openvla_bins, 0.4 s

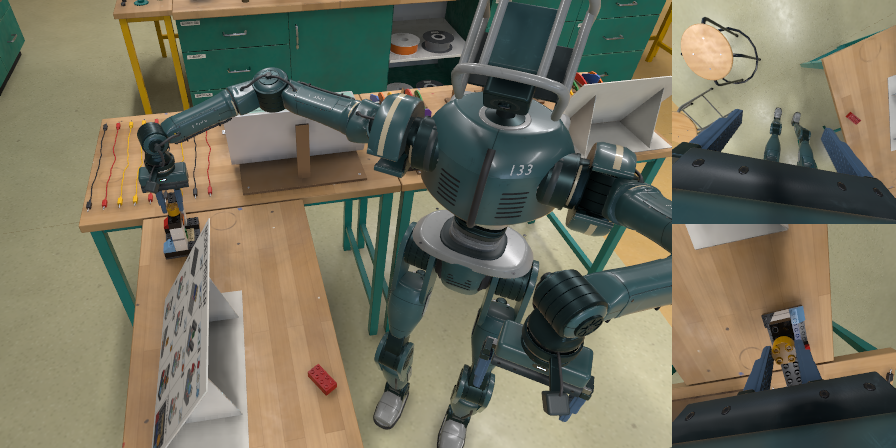R -424 -45 1325, -1 73 68, -97 15 -17, 30. L 263 241 726, -1 72 69, -90 -30 30, 110. Base. Camera 1044, 1 -72 -69

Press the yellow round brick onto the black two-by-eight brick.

127 131 129 129 128 128 0 128 128 128 128 128 128 255 128 128 128
